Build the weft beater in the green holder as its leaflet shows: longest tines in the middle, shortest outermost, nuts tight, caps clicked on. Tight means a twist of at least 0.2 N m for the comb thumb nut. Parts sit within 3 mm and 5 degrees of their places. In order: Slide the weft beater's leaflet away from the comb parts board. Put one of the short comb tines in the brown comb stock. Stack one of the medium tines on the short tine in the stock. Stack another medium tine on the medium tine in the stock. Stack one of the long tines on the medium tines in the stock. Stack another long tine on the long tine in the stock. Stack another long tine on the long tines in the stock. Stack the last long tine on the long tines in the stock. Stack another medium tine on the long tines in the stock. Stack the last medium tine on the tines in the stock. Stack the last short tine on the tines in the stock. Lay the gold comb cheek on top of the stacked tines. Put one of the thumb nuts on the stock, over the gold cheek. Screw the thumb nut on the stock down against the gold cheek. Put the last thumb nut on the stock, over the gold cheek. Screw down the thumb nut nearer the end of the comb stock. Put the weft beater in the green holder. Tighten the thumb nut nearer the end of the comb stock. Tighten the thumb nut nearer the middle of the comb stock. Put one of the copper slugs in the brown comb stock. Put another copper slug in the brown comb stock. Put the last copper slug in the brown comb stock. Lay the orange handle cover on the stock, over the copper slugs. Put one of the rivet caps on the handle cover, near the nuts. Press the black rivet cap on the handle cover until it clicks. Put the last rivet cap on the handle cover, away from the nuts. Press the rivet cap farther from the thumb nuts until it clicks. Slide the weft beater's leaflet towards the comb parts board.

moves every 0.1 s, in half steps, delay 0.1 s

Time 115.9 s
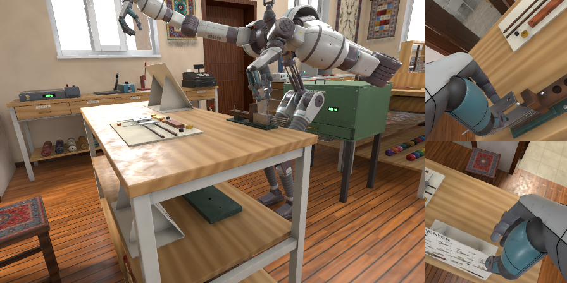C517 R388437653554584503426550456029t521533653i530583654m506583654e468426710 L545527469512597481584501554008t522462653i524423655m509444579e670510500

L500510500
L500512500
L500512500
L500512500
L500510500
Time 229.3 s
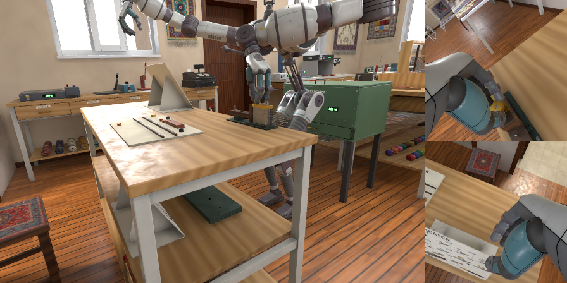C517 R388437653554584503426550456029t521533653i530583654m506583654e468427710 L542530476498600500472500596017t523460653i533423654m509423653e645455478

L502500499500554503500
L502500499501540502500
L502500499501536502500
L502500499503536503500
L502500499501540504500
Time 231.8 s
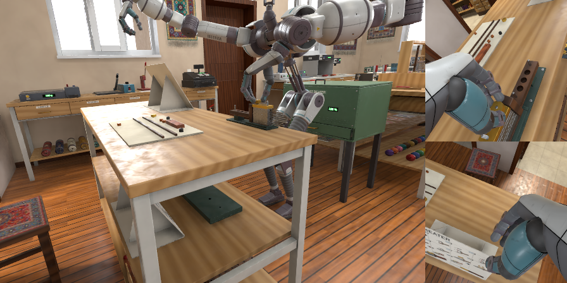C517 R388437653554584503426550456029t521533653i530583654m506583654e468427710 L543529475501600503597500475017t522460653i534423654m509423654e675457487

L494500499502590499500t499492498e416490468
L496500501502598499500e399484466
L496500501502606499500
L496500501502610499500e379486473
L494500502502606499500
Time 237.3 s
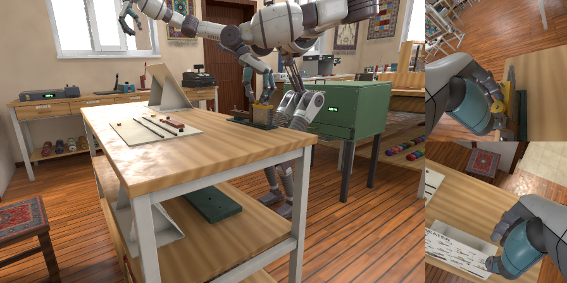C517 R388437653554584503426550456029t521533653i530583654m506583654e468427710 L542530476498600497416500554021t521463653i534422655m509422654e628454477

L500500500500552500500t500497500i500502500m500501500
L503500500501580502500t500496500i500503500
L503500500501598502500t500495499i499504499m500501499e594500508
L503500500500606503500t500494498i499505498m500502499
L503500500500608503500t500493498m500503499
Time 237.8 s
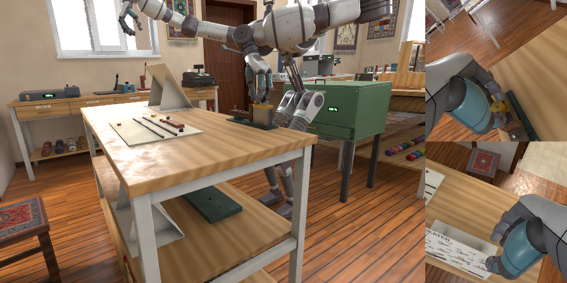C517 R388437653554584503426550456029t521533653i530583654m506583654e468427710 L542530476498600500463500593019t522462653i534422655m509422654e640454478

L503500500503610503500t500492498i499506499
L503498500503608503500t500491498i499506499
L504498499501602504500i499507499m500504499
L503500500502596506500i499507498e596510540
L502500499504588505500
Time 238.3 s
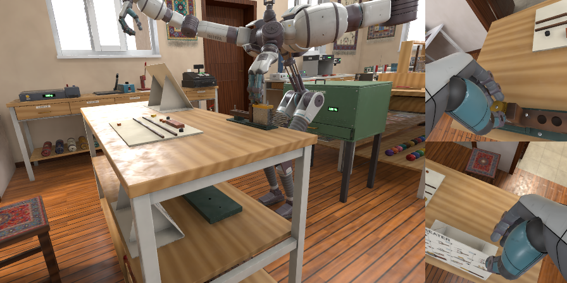C517 R388437653554584503426550456029t521533653i530583654m506583654e468427710 L542530476499600501553499585018t522461653i534422655m509423654e669456485

L502500499504578505500
L502500499503572503500e535508520
L500500500503570503500
L499500498503568503500
L499500498504566502500
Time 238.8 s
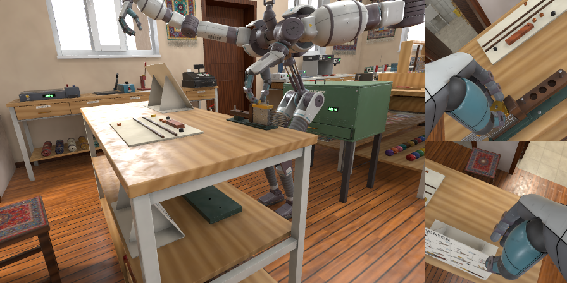C517 R388437653554584503426550456029t521533653i530583654m506583654e468427710 L543530476500600503595499533017t522461653i534423655m509423654e680458490

L499498498504566502500
L499498498501568502500
L499500498501570502500
L499500498500572500500
L499500498502580499500
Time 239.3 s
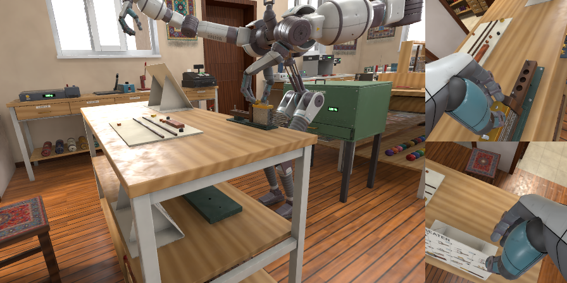C517 R388437653554584503426550456029t521533653i530583654m506583654e468427710 L543530475501600503598500479017t522461653i534423655m509423654e675457488

L497500500502588499500
L497500500502596499500e406488468
L497500500502604499500
L497500500502608499500e383484472
L498500501500606497500
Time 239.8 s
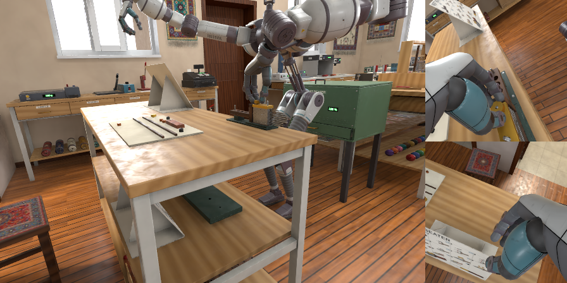C517 R388437653554584503426550456029t521533653i530583654m506583654e468426710 L542530475502600502545501411017t522461653i534423655m509424654e655455481

L498498501500582497500
L498500501499550496500t499491498i499505499
L500500500497528497500
L500500500499522498500e475492498
L500500500499522498500t498492497m500502499
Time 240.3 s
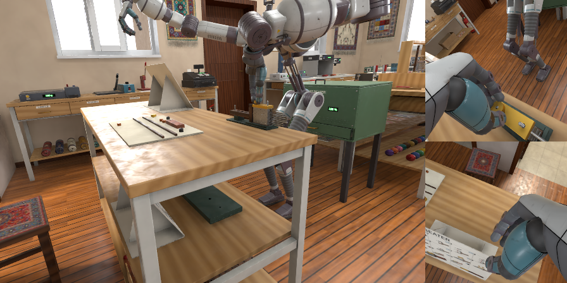C517 R388437653554584503426550456029t521533653i530583654m506583654e468427710 L542530475503600501493501400017t522461653i534423655m509424654e637454477

L500500500499520498500t498493498i500504499m500501500
L500500500499514498500t498494498
Lt498493498m500501499
L501500502499502498500
Lt499492498i499506498m500503499
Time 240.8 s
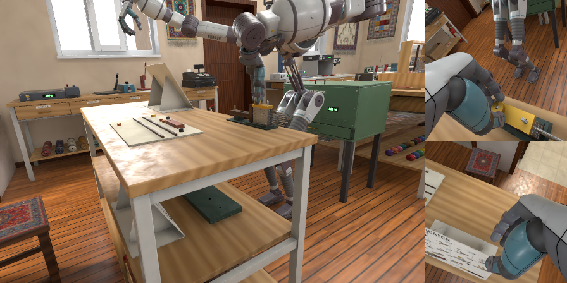C517 R388437653554584503426550456029t521533653i530583654m506583654e468427710 L542530475503600500481501402017t521461653i535423655m509423654e634453477

Lt500493499i499505499
L500500500500498500500t500497500i500501500m500501500
L500500500500496500500t501500500i500499500m500499500
L500500500500494500500t500500499i500499500
L500500500500490500500t500501500i500499500m500499500
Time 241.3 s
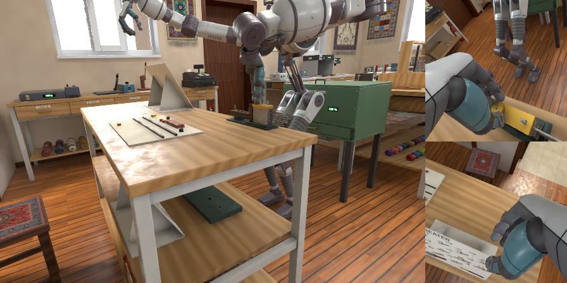C517 R388437653554584503426550456029t521533653i530583654m506583654e468427710 L542529475504600500482500402018t521462653i535423655m509423654e634453477

L502500499500472500500t500501500i500498500m500498500
L502500499500450500500t500502500i500497500m500497500
L504498499500426500500t500503500i500496500
L503496500500406500500i500498500
L504496499500394500500t500501500
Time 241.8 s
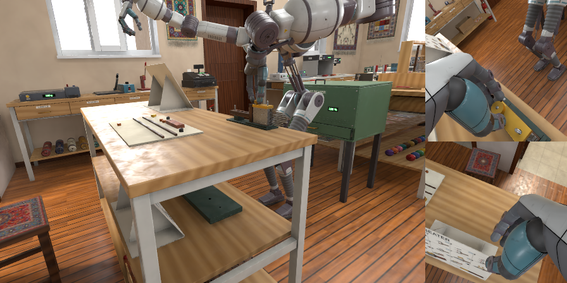C517 R388437653554584503426550456029t521533653i530583654m506583654e468427710 L542529475505600501524500403026t520465653i535419655m509420654e642454478

L504496499498392501500i499499500m500499500
L503496500500398503500t501500500
L501496502500406503500
L501496502500414503500m500499500
Re498500501 L501498502498422504500e566510526
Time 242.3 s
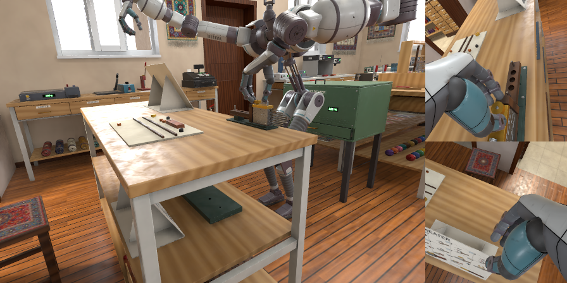C517 R388437653554584503426550456029t521533653i530583654m506583654e468427710 L542529475504600504590498457027t521466653i534418655m509419654e668456484

L500498503497430503500t500501500
L498498501497432503500
L501500502498432501500
L500498503498434501500
L500498503498434501500
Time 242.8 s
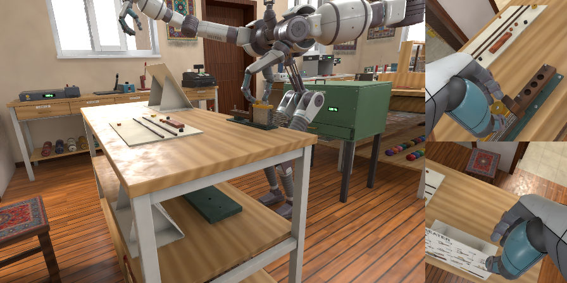C517 R388437653554584503426550456029t521533653i530583654m506583654e468427710 L543529476501600504598499519028t521466653i534418655m509418654e679457489

L500500503498434501500e500506503
L500500500497430500500
L500500500497428500500
L497498500497420500500
L498500501499412498500
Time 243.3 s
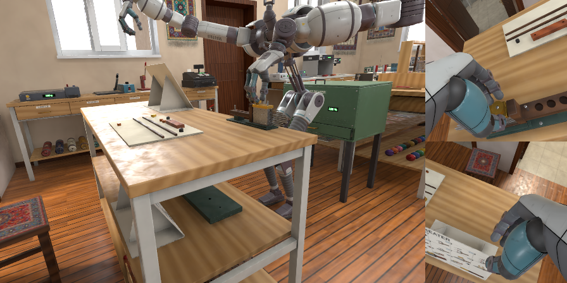C517 R388437653554584503426550456029t521533653i530583654m506583654e468427710 L543529476498600504569499572028t521467653i534418655m509418654e678458489

L497500503497404497500
L497502503497398497500e385486458
L496502501497394497500
L496500498496392495500
L497504500498390494500e367488475
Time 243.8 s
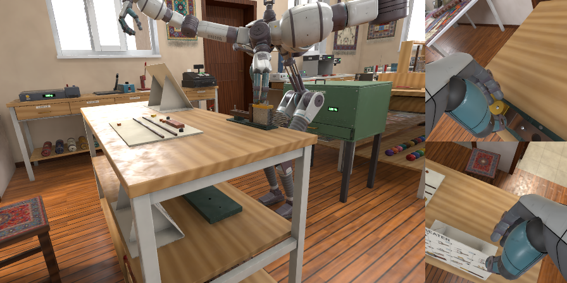C517 R388437653554584503426550456029t521533653i530583654m506583654e468427710 L542529476495600502498498600028t521467653i534418655m509418654e656455481

L497502500498390494500
L497500500498400494500
L497500500499418496500e424498496
L497500500500444497500
L500498500500472497500
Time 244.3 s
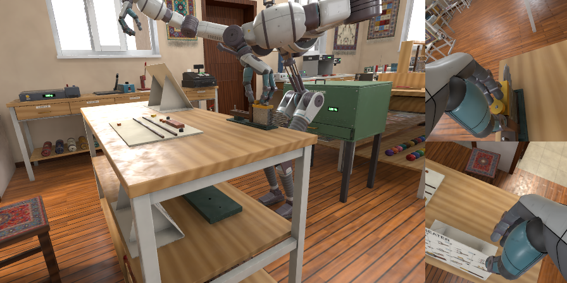C517 R388437653554584503426550456029t521533653i530583654m506583654e468427710 L542530476497600498421499562028t521467653i534418655m509418654e630454477

hold
hold
hold
L499500498t500497500i500505499m500502500
L499500498500502500500t500495500i500506499m500504500
Li500505500m500504501
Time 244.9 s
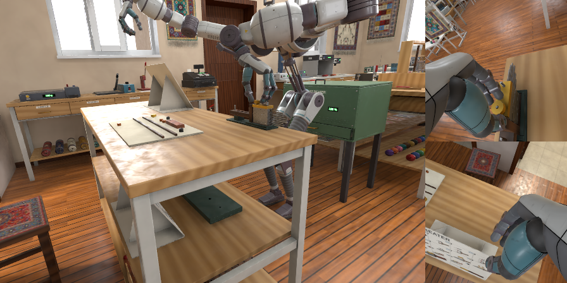C517 R388437653554584503426550456029t521533653i530583654m506583654e468427710 L542530476499600497414500552027t521466653i534419655m509418654e627454477

L500500500500502500500t500499500i500499500m500500501
L500500500500504500500t500497499i499501499m500500499
L500500500500508500500t501493498i499503499m500502498
L500500500500528500500t501490497i499505499m499504498
L503500500500552500500
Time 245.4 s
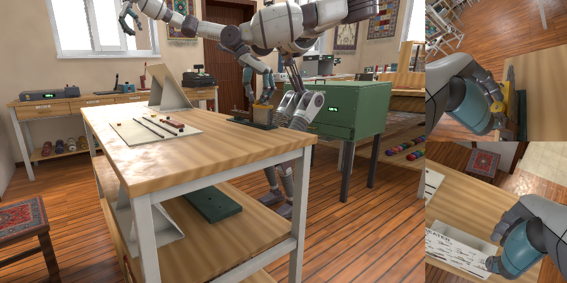C517 R388437653554584503426550456029t521533653i530583654m506583654e468427710 L542530476498600498416500555020t522462653i533422654m509421654e628454477

L503500500500580500500i500505499m500504499
L503500500501598502500e592496507
L503498500501608502500
L503498500500610503500t500491498
L504500499501610504500
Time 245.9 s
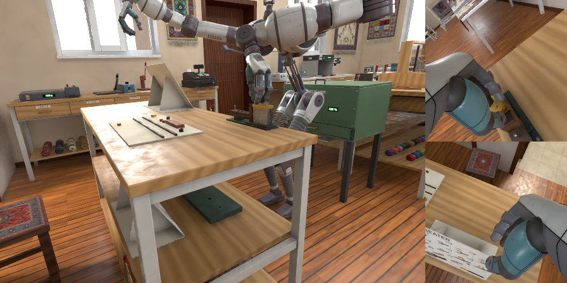C517 R388437653554584503426550456029t521533653i530583654m506583654e468427710 L542530476498600500471500596018t522461652i534423654m509422654e645454478

L504500499501608504500
L503498497501602504500
L502500499503596503500t500491498i499505499m500505499
L500500497503586503500e571508532
L500498497501578504500
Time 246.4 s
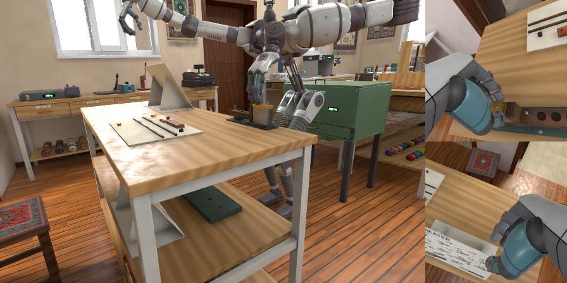C517 R388437653554584503426550456029t521533653i530583654m506583654e468427710 L542530476500600502559499581018t522460652i534423654m509422654e673457486

L500500497503572503500
L500500497504570502500
L500500497504568502500
L500500497503566503500e497504500
L499500498503566503500
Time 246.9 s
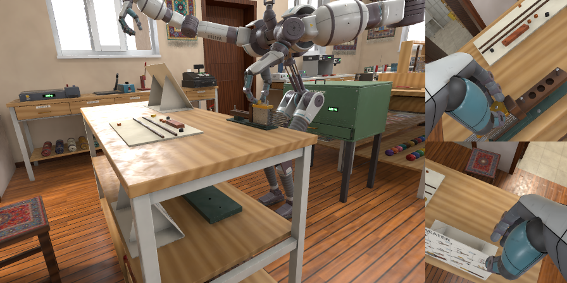C517 R388437653554584503426550456029t521533653i530583654m506583654e468427710 L543530476501600503596498528017t522461653i534424655m509422654e680457490

L499500498503566503500
L497500497503566500500
L497500497503568500500
L497500497502578499500
L499500498502586499500
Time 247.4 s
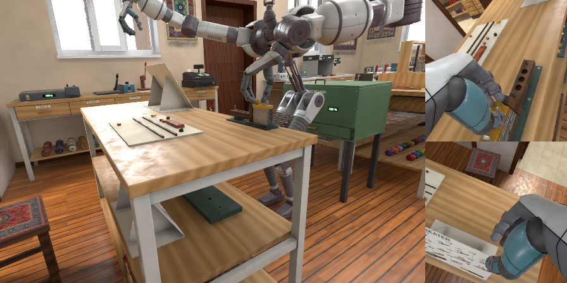C517 R388437653554584503426550456029t521533653i530583654m506583654e468427710 L543530475501600503595500469017t522461653i534424655m509422654e673457487

L496500498502594499500e408488467
L496500498503602497500t499492498i499505498m499504498
L496500498503608497500e382480470
L497502500503608497500
L496498501500598497500t500491498m500504499
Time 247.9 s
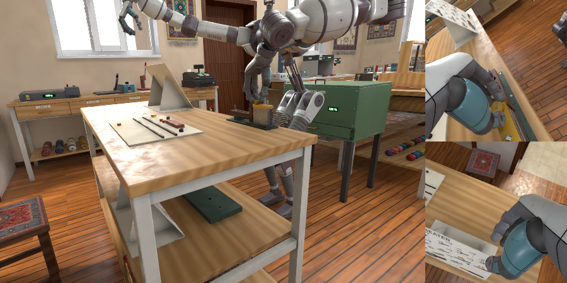C517 R388437653554584503426550456029t521533653i530583654m506583654e468427710 L542530475503600501540500408017t521461653i534424654m509422654e651455479

L496500501500582497500
L496498501500554497500i499506499e438490494
L498500501500526497500
Li499506498
Lt500492498i499505498
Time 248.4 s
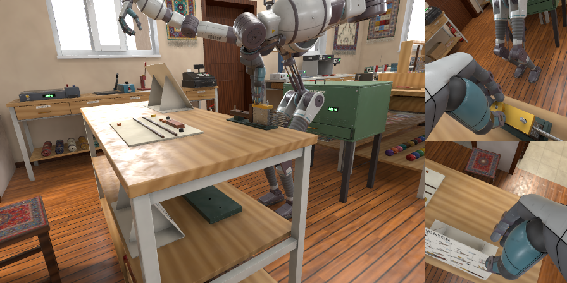C517 R388437653554584503426550456029t521533653i530583654m506583654e468427710 L542530475503600500480501402017t521461653i534424655m509422654e634453477

Lt500493498m500503499
L498500501499498498500t500497499i499502499m500501499
Lt500499500i500500501m500499500
L498500501500496500500t500501500
L497500500500492500500i500499500m500499500
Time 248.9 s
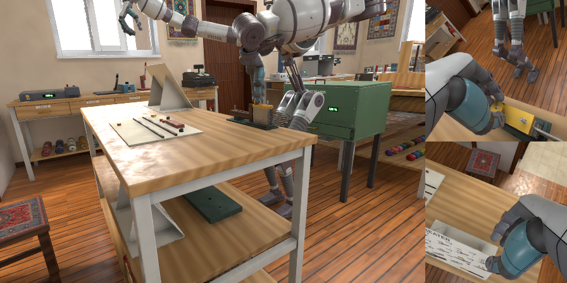C517 R388437653554584503426550456029t521533653i530583654m506583654e468427710 L542530475504600499481500402019t521462653i534423655m509421654e633452477

L500500500500476500500t500501500m500499500
L502498499500456500500t500501500i500498499m500498500
L503498497500430500500t500503500i500497500m500497500
L503498497500408500500i500496500m500498500
L504498499498396501500
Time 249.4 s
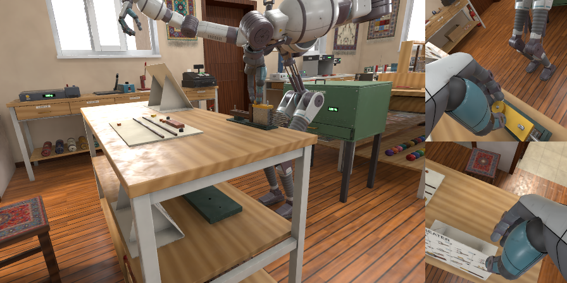C517 R388437653554584503426550456029t521533653i530583654m506583654e468427710 L542529475505600500511500401024t521464653i534420655m509419654e641454478

L506496501500392503500
L504496502500396503500
L501498502500404503500
L501498502500414503500
L501498502498422504500
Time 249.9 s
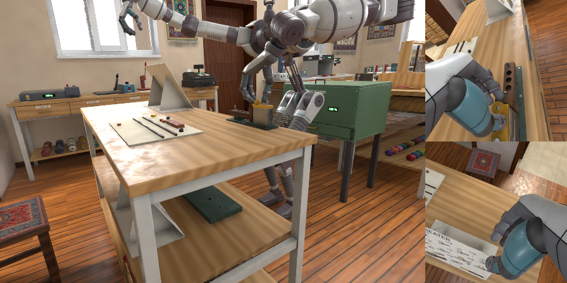C517 R388437653554584503426550456029t521533653i530583654m506583654e468427710 L542529475504600503585498447028t521466653i534418655m509418654e667456484

Re498500501 L501498502498428504500e556510524
L501498502498432501500
L501498502498432501500
L503504503498432501500
L500502503498434501500
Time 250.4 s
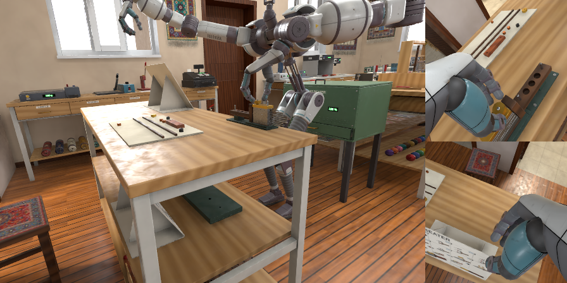C517 R388437653554584503426550456029t521533653i530583654m506583654e468427710 L542529475501600504600499509028t521466653i534418655m509418654e679458489

L500500503497432500500
L500500503497430500500
L498500501497428500500
L500500500499424498500
L500502500499414498500
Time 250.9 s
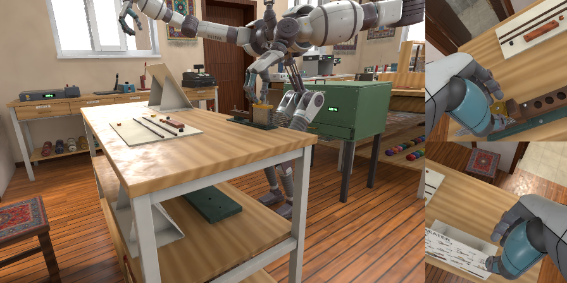C517 R388437653554584503426550456029t521533653i530583654m506583654e468427710 L542529476498600504576499565028t521466653i534418655m509418654e678457489

L498502501497406497500
L497502503497398497500
L497502503497394497500e374490461
L498504501496392495500
L497502500498392494500e369486473
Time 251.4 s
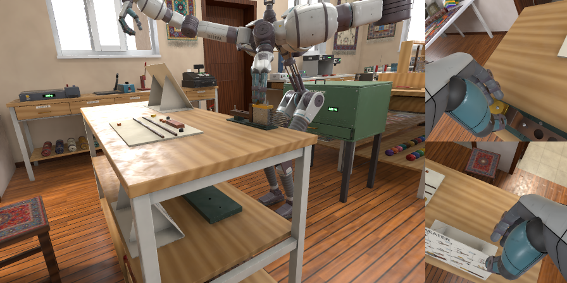C517 R388437653554584503426550456029t521533653i530583654m506583654e468427710 L542529476495600502511498599028t521466653i534418655m509418654e658456481

L498504501499392493500
L497500500498398494500
L497502500498414494500e415500495
L498502501501436494500
L500500500502466496500
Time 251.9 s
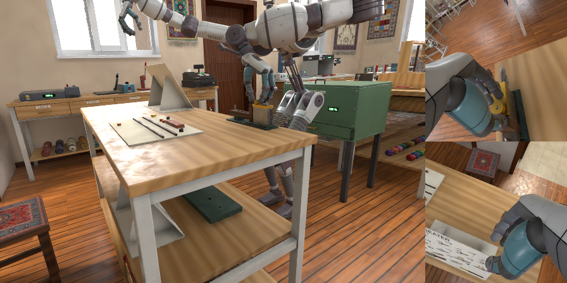C517 R388437653554584503426550456029t521533653i530583654m506583654e468427710 L542530476497600497423499564028t521466653i534418655m509418654e631454477

L501502502
hold
hold
Lt500497500i500503500m500502500
L500502500498502501500t500494500i500505500m500505500
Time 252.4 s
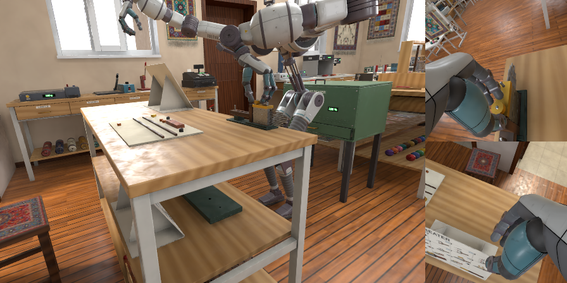C517 R388437653554584503426550456029t521533653i530583654m506583654e468427710 L542530476499600498414500552028t521466653i534418655m509418654e627454477

Li500505500
L500500500500502500500t500495500i500505500m500505500
L500500500500504500500t500498499i499502499m500500499
L500500500500508500500t501494498i499503499m500501499
L501500502500528500500t501489497i499505498m500503498
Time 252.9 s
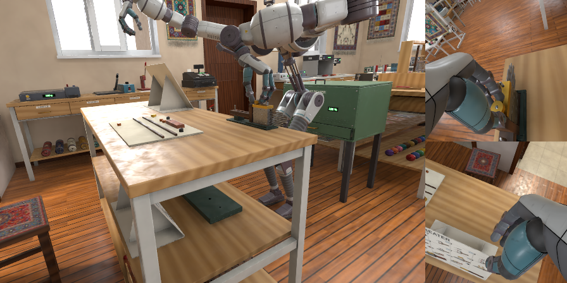C517 R388437653554584503426550456029t521533653i530583654m506583654e468427710 L542530476498600497415500553019t521462654i534422655m509423654e628454477

L503500500500552500500t501489497m500504499
L503500500500580500500i499506498m500504499e562494503
Re501496502 L504498499501598502500t500490497
L504498499501608502500
L504498499500610503500
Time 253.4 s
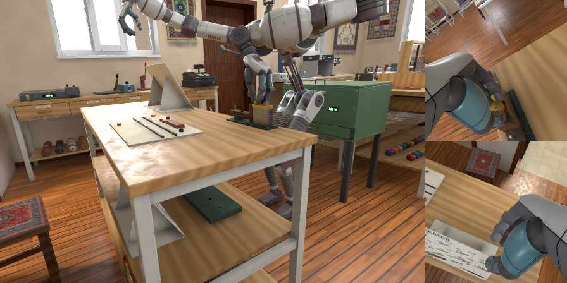C517 R388437653555584503426550456029t521533653i530583654m506583654e468427710 L542530476498600499454500589016t522460653i534423654m509423654e639454478

L504500499500610503500
L502498499500604503500
L502498499501578504500
L502498499501550504500
L502498499501534504500
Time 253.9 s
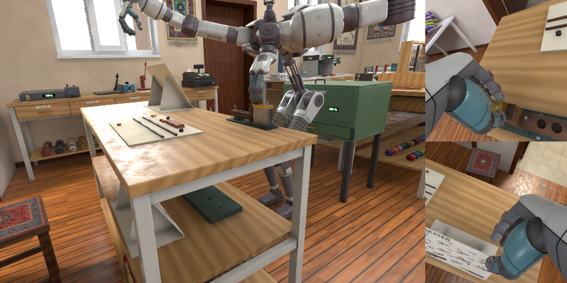C517 R388437653554584503426550456029t521533653i530583654m506583654e468426710 L542530476498600501539500592016t523460653i534423654m509423654e667456484

L502498499501530502500
L499498498501530502500
L499498498501530502500
L500498500501532502500
L502498499501544502500t498490498e528508515
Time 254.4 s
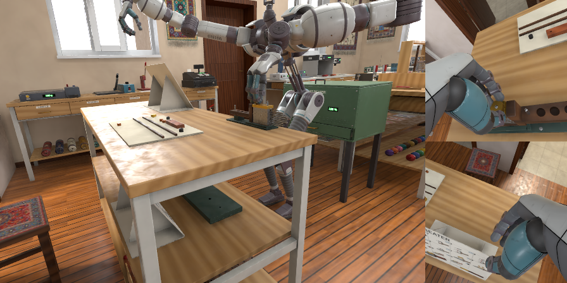C517 R388437653554584503426550456029t521533653i530583654m506583654e468426710 L542530476498600502564500577016t522460653i534423654m509423654e675457487

L502498499501558502500
L500498500501566502500
L500498497501568502500
L499498498501568502500
L497498497501566502500
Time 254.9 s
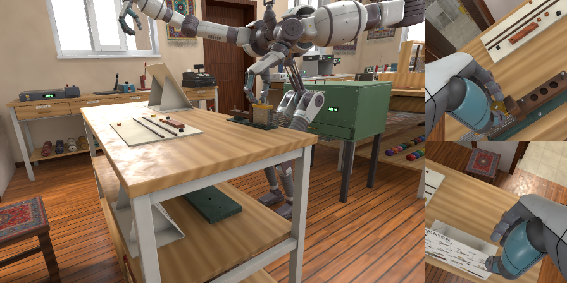C517 R388437653554584503426550456029t521533653i530583654m506583654e468427710 L543530476499600503593499537016t521460653i534423654m509423654e681457490

L497498497501566502500
L497498497503566500500
L499500498502568499500
L497500500502570499500
L497498500502578499500
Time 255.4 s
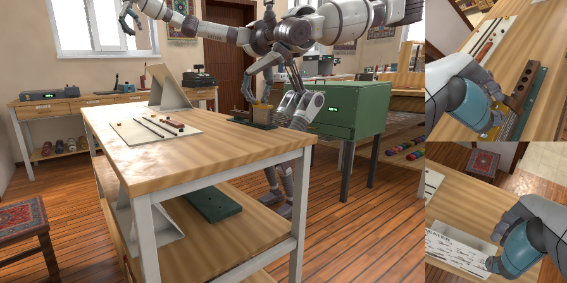C517 R388437653554584503426550456029t521533653i530583654m506583654e468427710 L543530475501600503599500485016t521459653i534423654m509423654e675457487

L496498498502588499500
Re502500499 L496500498502598499500e404488468
L496500501502604499500
L496498501500610497500
L497500503502610496500e380486477
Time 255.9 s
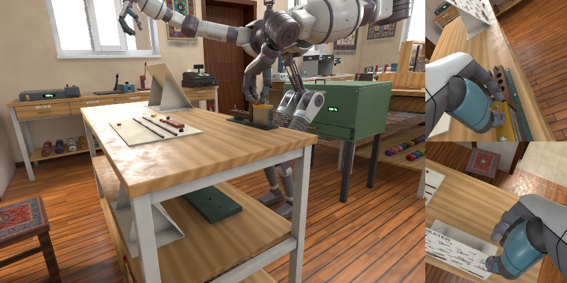C517 R388437653554584503426550456029t521533653i530583654m506583654e468427710 L542530475502600501562500421016t521459653i534423654m509423654e656455481

L497498503501596494500
L497498503499578496500
L498500504499548496500
L500498503
hold
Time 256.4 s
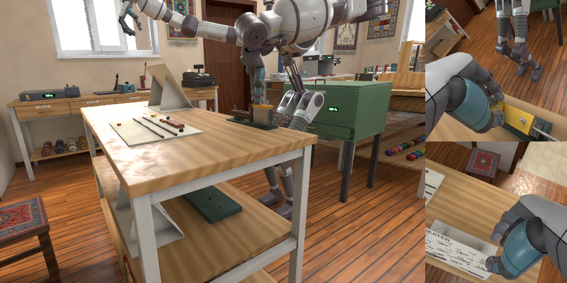C517 R388437653554584503426550456029t521533653i530583654m506583654e468427710 L542530475502600500484500401016t522459653i534423654m509423654e634453477

L501498502500502497500
hold
hold
L500500503499498498500t499492497i499505499
Lt499497499i500502500m500501500
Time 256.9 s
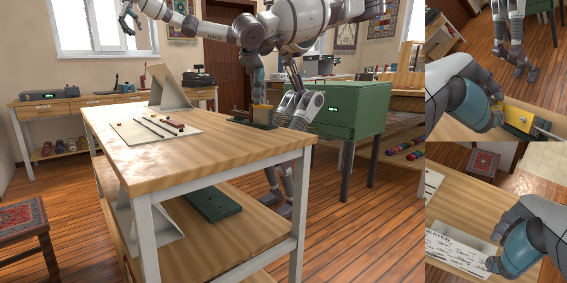C517 R388437653554584503426550456029t521533653i530583654m506583654e468427710 L542530475504600500480500402016t522459653i534423654m509424654e633453477

L501498502500494500500t500500501i500499500m500499500
L500498500500488500500t500500501
L500500500500468500500t500500499i500499500m500499500
L502500499500446500500t500500499i500499500m500499500
L504498499500420500500t500501499i500498500m500497500e580498509
